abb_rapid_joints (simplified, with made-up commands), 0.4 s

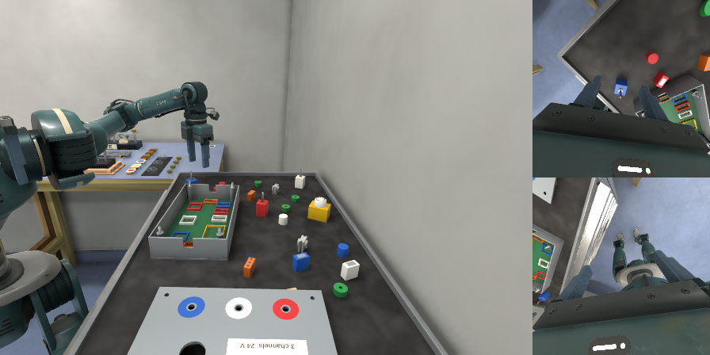R joints 127 7 -81 97 -52 97 -85, 284 52 1300, 0 0 -100, 0 -100 0, 110. L joints 87 143 -67 120 -78 107 -112, 74 552 1176, 0 1 -100, 100 -3 -1, 67. Torso joints 494. Base. Camera 799 80 1457, -63 69 -37, 73 68 3
T_ROB_R: MoveAbsJ [126.9,6.6,-80.9,96.5,-51.7,97.1,-84.5], v10, fine, tool0;
T_ROB_R: g_MoveTo 110.0;
T_ROB_L: MoveAbsJ [86.9,142.7,-66.6,119.7,-77.5,107.3,-112.5], v10, fine, tool0;
T_ROB_L: g_MoveTo 67.0;
Set_torso [494.2];
Set_base [0.0,0.0,0.0];

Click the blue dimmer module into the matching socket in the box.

T_ROB_L: MoveAbsJ [86.8,143.4,-65.5,123.1,-75.7,107.4,-109.3], v50, fine, tool0;
T_ROB_L: g_MoveTo 38.5;
Set_base [-0.2,-0.2,0.0];
